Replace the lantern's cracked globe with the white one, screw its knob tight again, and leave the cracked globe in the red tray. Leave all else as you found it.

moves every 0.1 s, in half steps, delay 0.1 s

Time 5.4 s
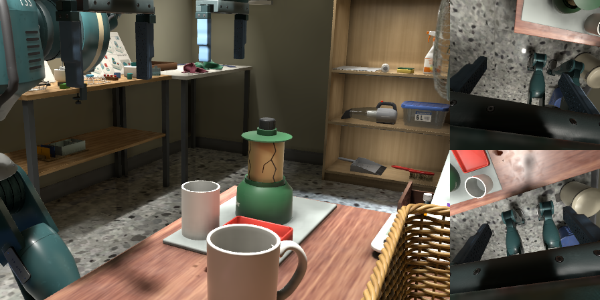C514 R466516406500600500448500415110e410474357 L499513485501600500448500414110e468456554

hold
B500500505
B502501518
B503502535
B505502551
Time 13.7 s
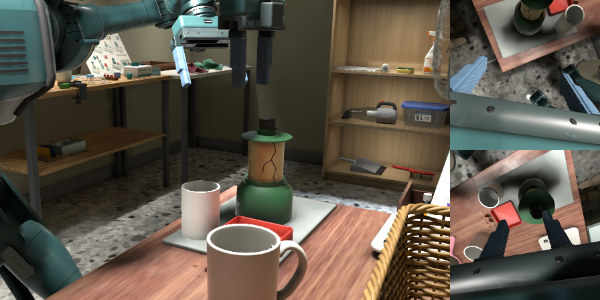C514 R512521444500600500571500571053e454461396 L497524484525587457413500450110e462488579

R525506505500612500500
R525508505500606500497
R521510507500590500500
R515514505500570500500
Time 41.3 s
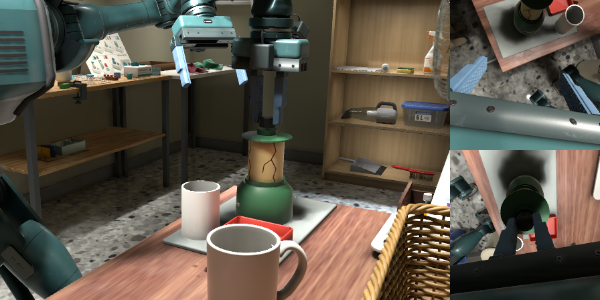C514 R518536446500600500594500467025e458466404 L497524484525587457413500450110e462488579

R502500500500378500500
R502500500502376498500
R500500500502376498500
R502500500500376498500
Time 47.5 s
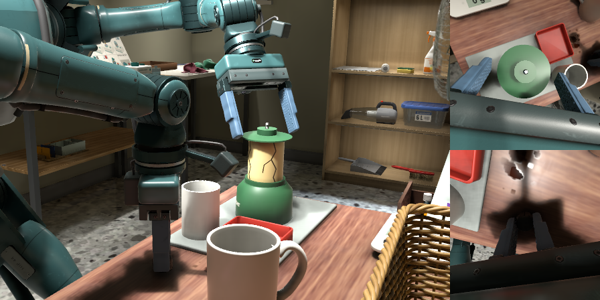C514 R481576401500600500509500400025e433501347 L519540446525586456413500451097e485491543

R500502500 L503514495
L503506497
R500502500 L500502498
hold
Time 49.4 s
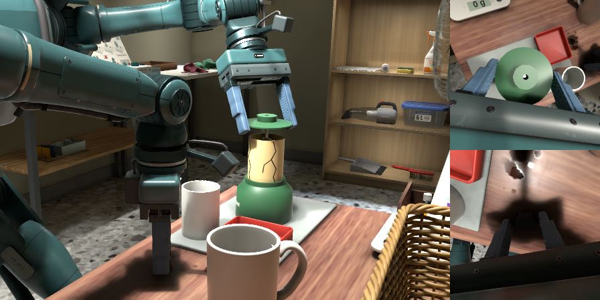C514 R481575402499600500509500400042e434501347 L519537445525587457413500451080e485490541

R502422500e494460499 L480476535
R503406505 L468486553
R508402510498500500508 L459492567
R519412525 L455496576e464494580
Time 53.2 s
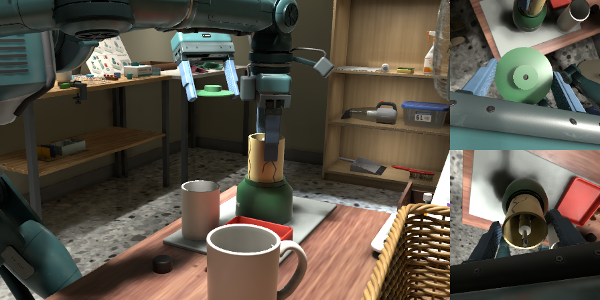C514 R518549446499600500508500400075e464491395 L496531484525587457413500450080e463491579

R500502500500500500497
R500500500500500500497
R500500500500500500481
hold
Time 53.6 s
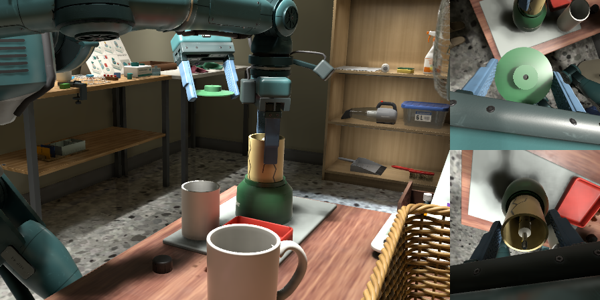C514 R518550446499600500508500400067e464491395 L496531484525587457413500450080e463491579

hold
hold
hold
R500500500500500500495
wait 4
R500492500
R500484500500500498500
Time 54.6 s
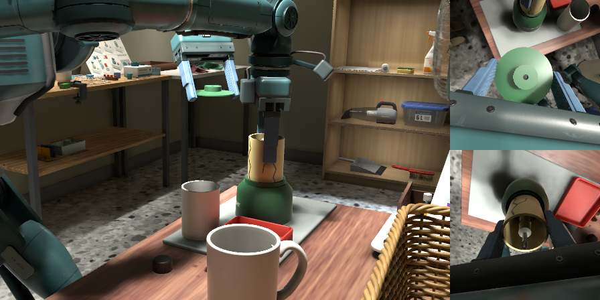C514 R518550446499600500508500400057e464491395 L496531484525587457413500450080e463491579

R500466500
R500450500 L500500500
R500430500
R500418500
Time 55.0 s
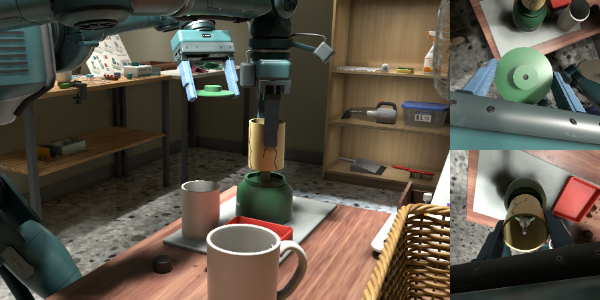C514 R518542446500600500508500400057e463488394 L496531484525587457413500450080e463491579

R498414489
R495422476e487456493
R490444453
R486472432
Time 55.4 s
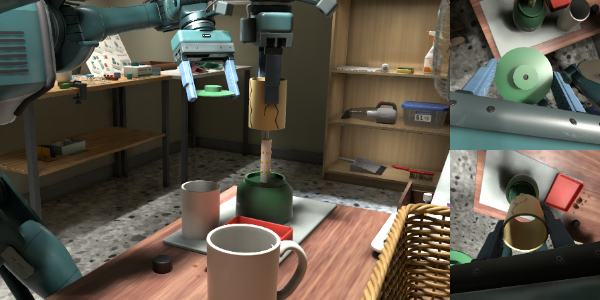C514 R517525443500600500508500400057e461480394 L496531484525587457413500450080e463491579

R483506419
R483536417
R485566425
R487582436
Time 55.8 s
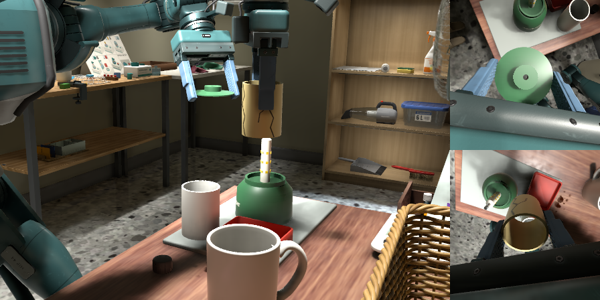C514 R514528426500600500508500400057e457479380 L496531484525587457413500450080e463491579

R490590449
R492588461
R494580478
R498570489
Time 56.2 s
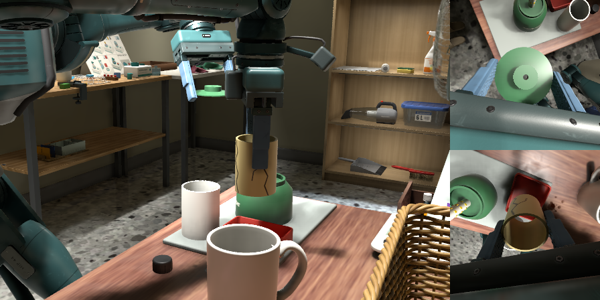C514 R512544417500600500508500400057e454488370 L496531484525587457413500450080e463491579

R501552496e502518498
R500534500
R500514502
hold
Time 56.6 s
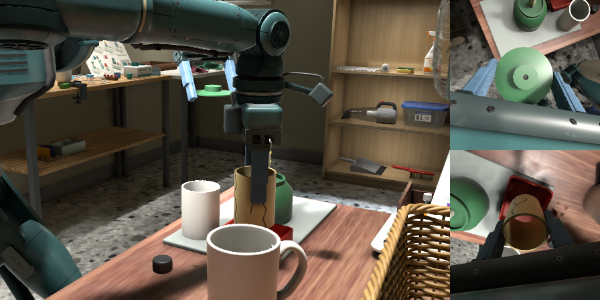C514 R512556415500600500508500400057e454493369 L496531484525587457413500450080e463490579

R500500500
hold
R500502500
R500506500
R500512498
R500520498498500500500
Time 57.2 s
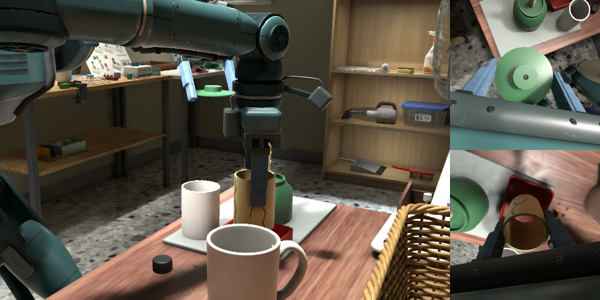C514 R512557415500600500508500400057e454493369 L496531484525587457413500450080e463490579

R500526500
R500526502
R500522500
R500516500
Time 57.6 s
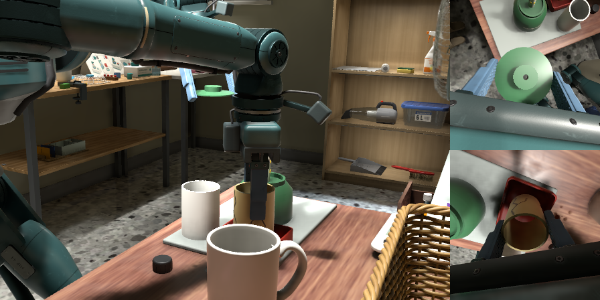C514 R512562415500600500508500400057e454495369 L496531484525587457413500450080e463490579

R500510500
R500506500
R500504500500500500517
hold
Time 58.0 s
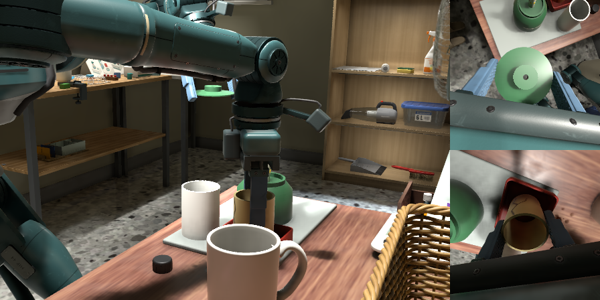C514 R512564415500600500508500400058e454497369 L496531484525587457413500450080e463490579

hold
hold
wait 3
R500490500
R500476500
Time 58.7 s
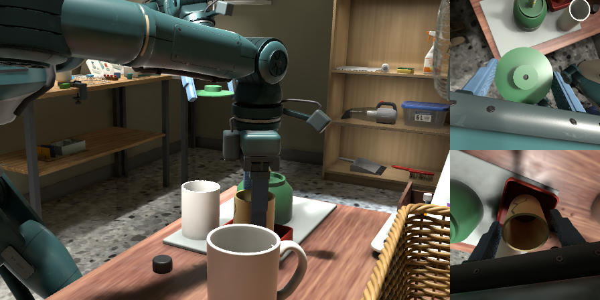C514 R512565415500600500508500400074e454497369 L496531484525587457413500450080e463490579

R500456500
R498442502500500500503
R486440507
R474446515500500500503
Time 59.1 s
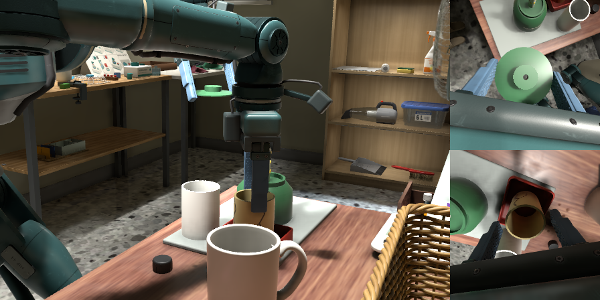C514 R512557416500600500508500400077e454493369 L496531484525587457413500450080e463490579

R456462525
R441478536500500500503
R432490539e488482489
R437494538
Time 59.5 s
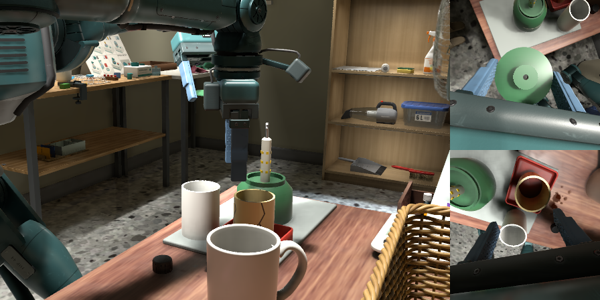C514 R503548421501600500508500400083e452489366 L496531484525587457413500450080e463491579

R451496528
R469498520
R486500509
R495500503
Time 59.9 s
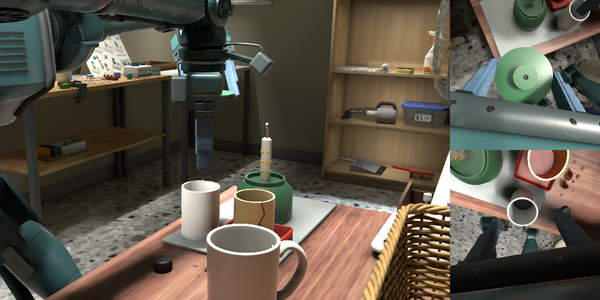C514 R493547427501600500508499400083e450486365 L496531484525587457413500450080e463491579

hold
hold
R500510500
R500520502
R500534502
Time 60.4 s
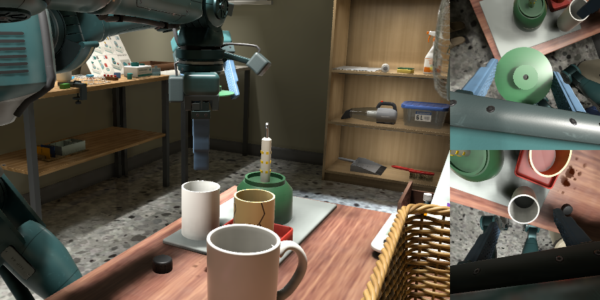C514 R492548427500600500508500400083e450487365 L496531484525587457413500450080e463491579

R502544502502500500496
R502548502
R500548502500502500496
R500544502
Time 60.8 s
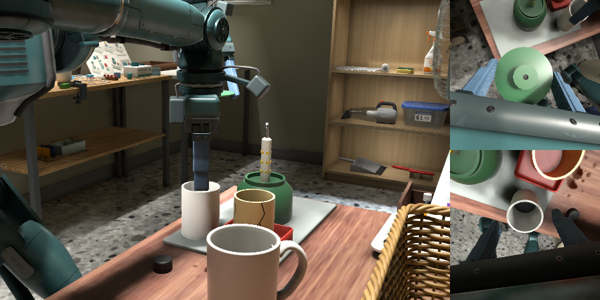C514 R492556428500600501508501400079e451491365 L496531484525587457413500450080e463491579

R500538500
R500528500
R500518500
R500508500
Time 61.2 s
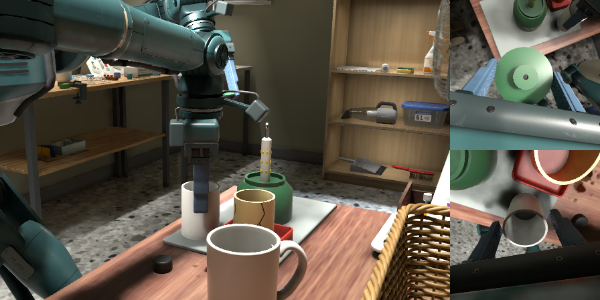C514 R492564428500600500508500400075e452495366 L496531484525587457413500450080e463491579

R500502500500500500497
hold
R500500500500500500481
hold
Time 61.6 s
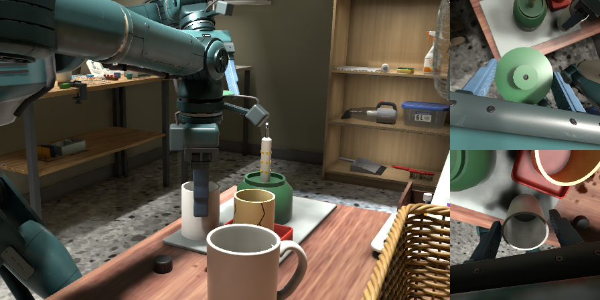C514 R492565428500600500508500400072e452495366 L496531484525587457413500450080e463491579

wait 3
R500500500500500500495
hold
hold
R500488500500498500500
R500474500
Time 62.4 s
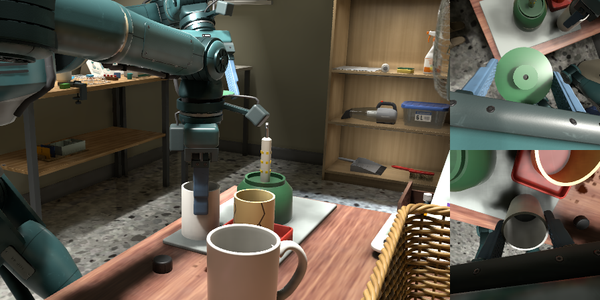C514 R492565428500600500508500400057e452495366 L496531484525587457413500450080e463491579

R500452500e496472499
R502432500e496462501
R507414506e497458505
R512408509e499458512
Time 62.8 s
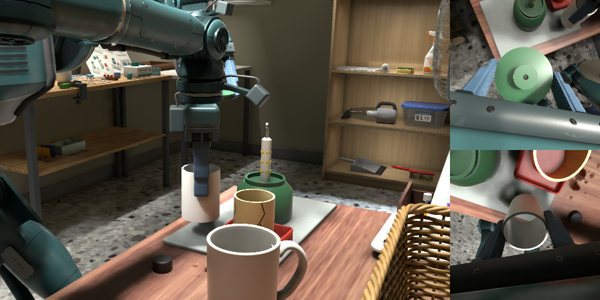C514 R492556428500600500508500400057e451490366 L496531483525587457413500450080e463490579

R519402514e503454523
R525400518
R530404521
R537416526
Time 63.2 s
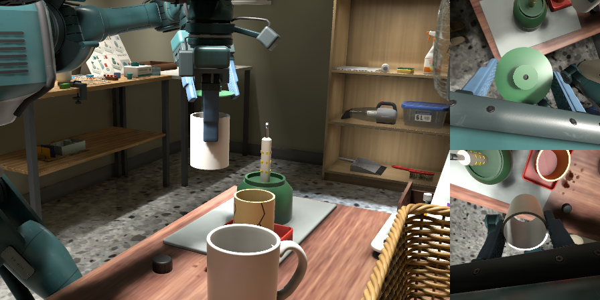C514 R496536430500600500508500400057e452481370 L496531484525587457413500450080e463491579

R548440535
R557464541
R564486544500500500500
R564502544
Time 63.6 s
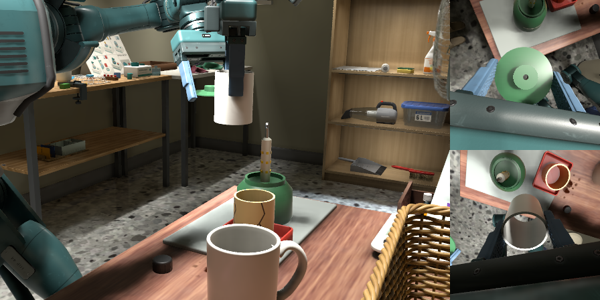C514 R506522437500600500508500400057e456476382 L496531484525587457413500450080e463491579

R553524538
R539542527
R524562513
R511572506
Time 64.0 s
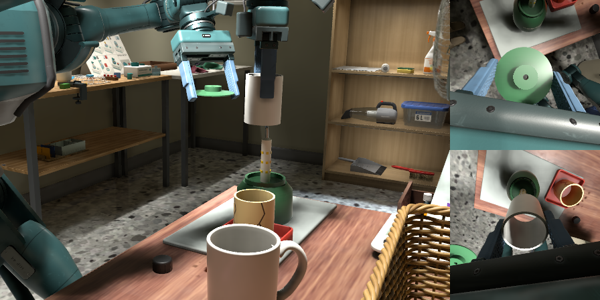C514 R517526445499600500508500400057e462479395 L496531484525587457413500450080e463491579

R502572502
R500564500
R500552500
R500540500
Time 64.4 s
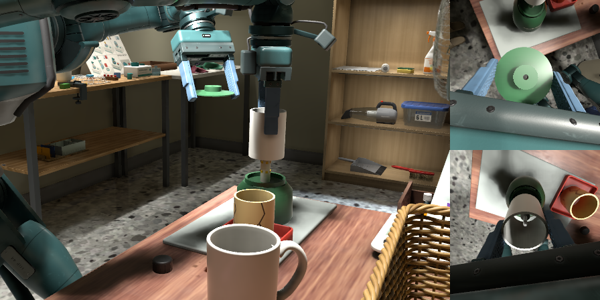C514 R518540446500600500508500400057e463487395 L496531484525587457413500450080e463491579

R500526500
R500514498
R500506498
hold
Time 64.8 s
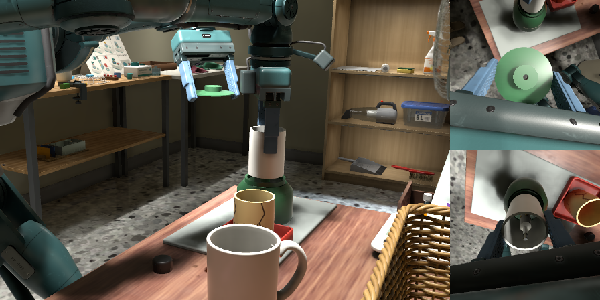C514 R518546446500600500508500400057e464490394 L496531484525587457413500450080e463491579

hold
hold
R498500500
R498504502e498492500
R498506502e502496502
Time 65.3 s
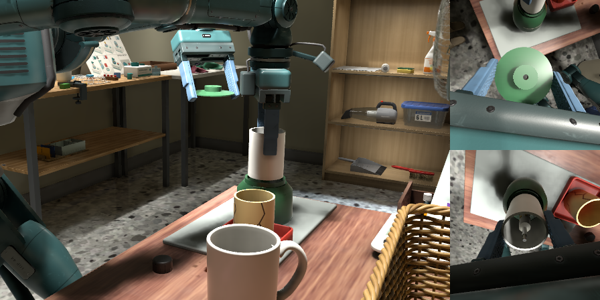C514 R518547446500600500508500400057e464490394 L496531484525587457413500450080e463491579

R500508502
R500510500
R500510500
R500508500
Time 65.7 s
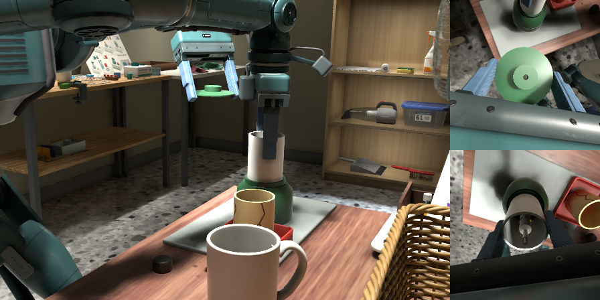C514 R518549446500600500508500400057e464490394 L496531484525587457413500450080e463491579

R500506500
R500504500
hold
R500500500
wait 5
R500500498500500500516
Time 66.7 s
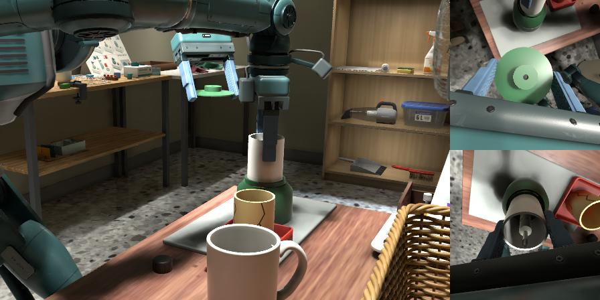C514 R518550446500600500508500400057e464490394 L496531484525587457413500450080e463491579

hold
hold
hold
hold
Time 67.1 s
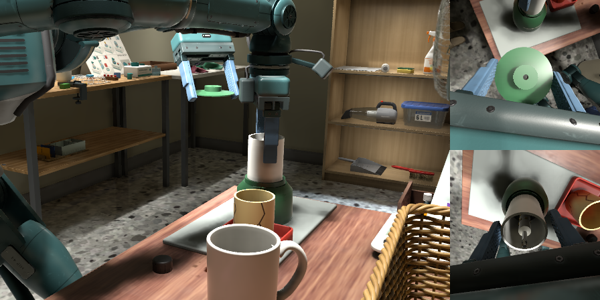C514 R518550446500600500508500400073e464490394 L496531484525587457413500450080e463491579

R500490500
R500478500
R500458500
R498444500500500500497
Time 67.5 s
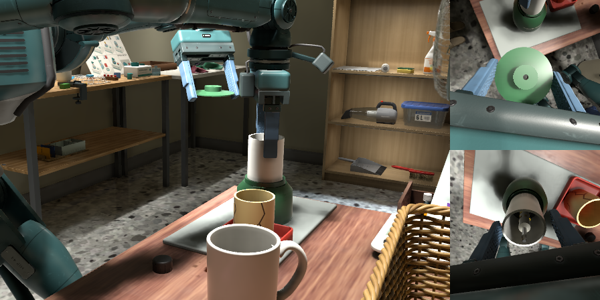C514 R518547446500600500508500400073e464489394 L496531484525587457413500450080e463491579

R491438492 L506500491
R482444478500500500494 L512500480
R466460456 L522502462
R449478440500500500495 L532502447
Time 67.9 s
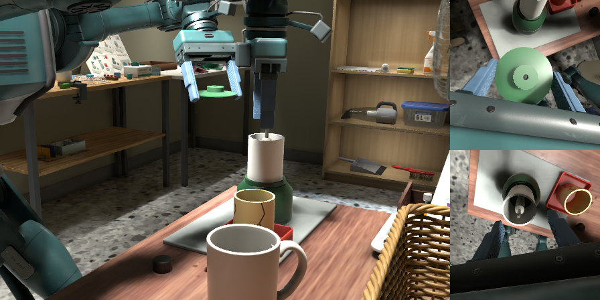C514 R515535443500600500508500400067e462483392 L498531481524587457413500451080e464490577

R438496425 L539502435
R434510418500500502495 L542500429
R432524418 L543500425
R433536420500500502495e443510412 L545500426e541488425
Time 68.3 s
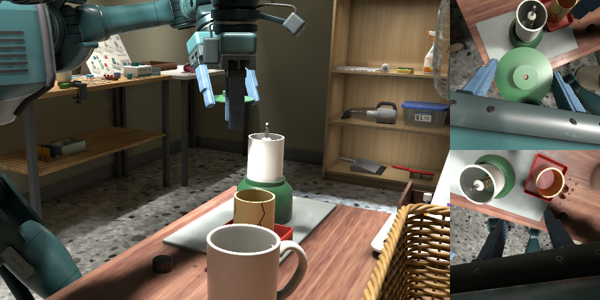C514 R503534427500600500508500400057e454482373 L506531467524587457413499451080e474489565

R435546423 L545500426
R437550423500500500496 L543500425
R440556428 L537504434500500498500
R445558433 L532508446
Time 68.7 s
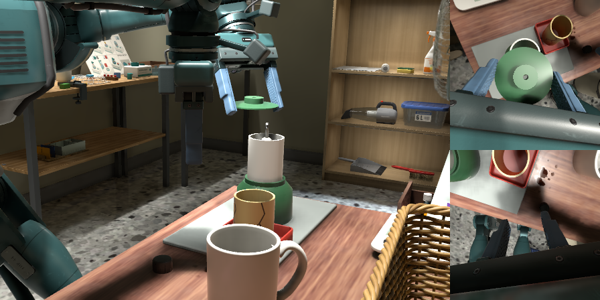C514 R489544411501600500508500400048e442485356 L515532451524587457413499451080e482487549

R458564450 L522512464
R472570467498500502500 L512518480
R485572483 L506516493
R493568492e500522498 L502512498
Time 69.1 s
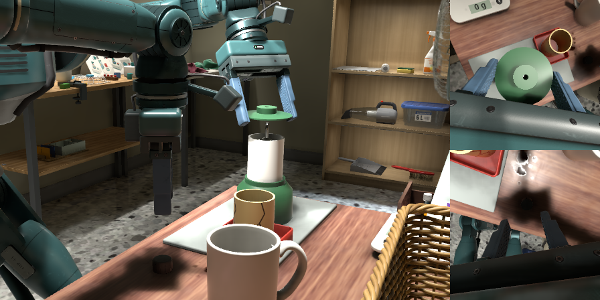C514 R481558402500600500508500400048e432492346 L519535445524587457413500451080e485489540

R498552498
R500534500
R500516500
R500506500
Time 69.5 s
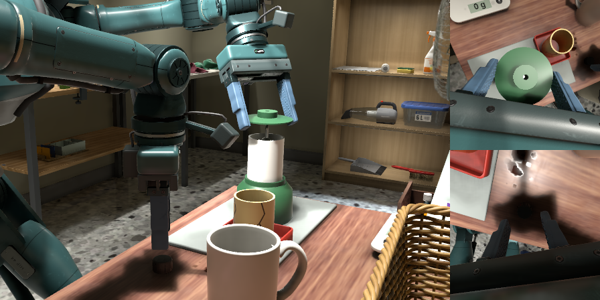C514 R480567401500600499508499400048e432496346 L519536444524587457413500451080e485490540

hold
hold
R500500500500500500497
R502502502500500500497 L500502502
R502504502
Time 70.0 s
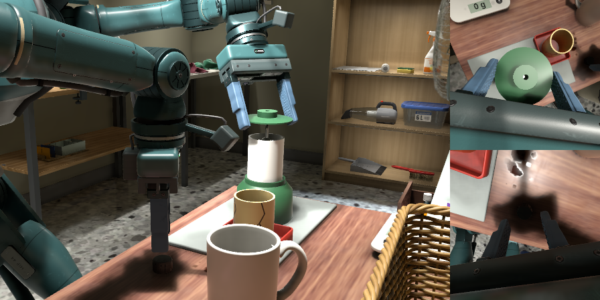C514 R480568401500600500508500400045e432497346 L519536444524587457413500451080e485490540

R500508500 L500506502498500500500
R500510500 L500508502
R500512500 L500510502
R500512500 L500510500
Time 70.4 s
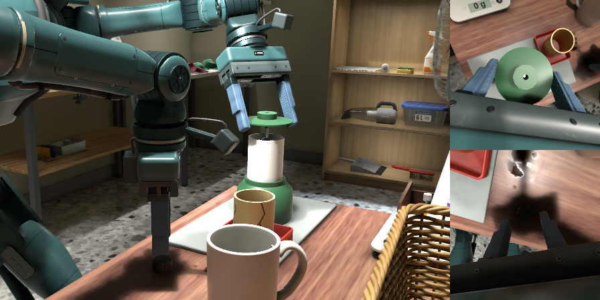C514 R481569401500600500508500400045e433497347 L519537445525586456413500451080e485491541

R500512500502500500500 L500510498
R500512500502500500497 L500512500e500496498
R500512500 L500510500
R500512500 L500508500
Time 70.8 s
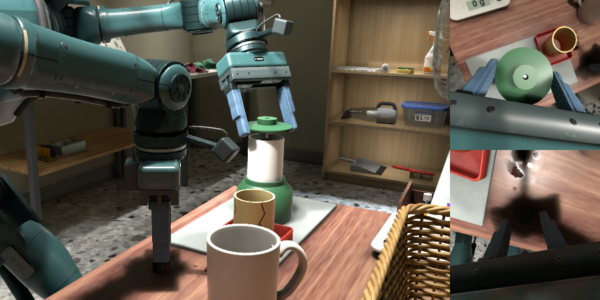C514 R481572401500600500508500400042e433499347 L519539445525586456413500450080e485491541

R500512500 L500510500
R500510500 L500514500
R500510500 L500516500
R500510500500500500497 L500510500
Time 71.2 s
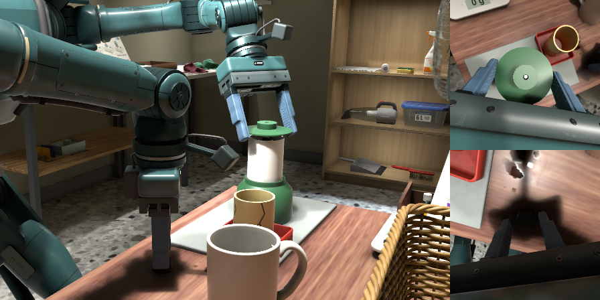C514 R481574401500600500508500400042e433499347 L519541445525586456413500451080e485492541

R500510500 L500510500
R500508500 L500508500
R500504500
R500502500
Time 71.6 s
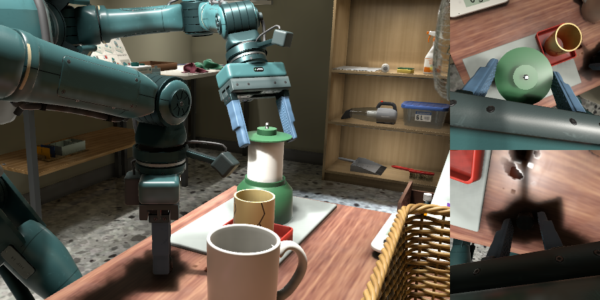C514 R481576401500600500508500400039e434500347 L519543445525586456413500451080e486493541

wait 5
L500502500
R500500502
hold
hold
hold
R500500500500500500481 L500502500502500500519
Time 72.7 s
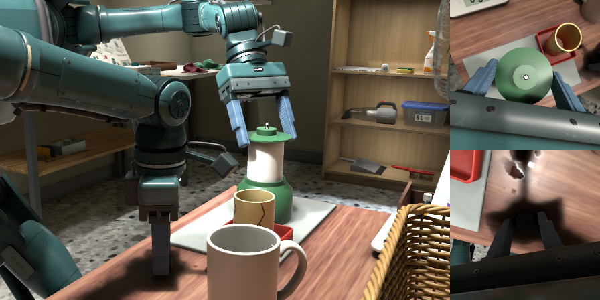C514 R480576402500600500508500400039e434501347 L519543445525586456413500451080e486493541

hold
hold
hold
hold
